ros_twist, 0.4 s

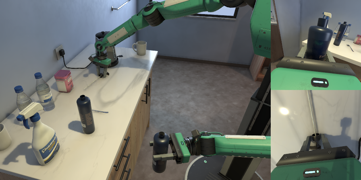R 281 -910 161, 10 -4 -99, 29 -95 7, 40. L 553 -243 221, 78 -63 1, -63 -78 -1, 55. Camera 951 36 850, -59 -56 -58, -69 73 0

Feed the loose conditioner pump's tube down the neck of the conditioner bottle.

right_twist: {linear: {x: 0.001, y: -0.001, z: -0.010}, angular: {x: 0.00, y: 0.00, z: 0.00}}
right_gripper: {position: 0.040}
left_twist: {linear: {x: 0.000, y: 0.000, z: 0.000}, angular: {x: 0.00, y: 0.00, z: 0.00}}
left_gripper: {position: 0.050}
